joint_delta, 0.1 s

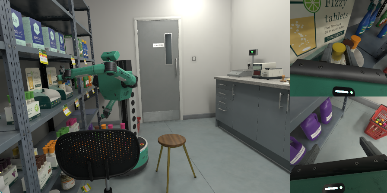R joints -66 7 -13 128 135 107 121, -68 -346 532, -43 -70 -57, -90 32 29, 110. L joints 112 13 -103 87 1 29 -75, 553 -218 1071, -14 -95 -26, -99 14 -1, 33. Torso joints 456. Base. Camera 1530 1391 1170, -81 -56 -17, -56 83 -5

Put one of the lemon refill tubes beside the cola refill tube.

L495501500503498497497495 B500500500
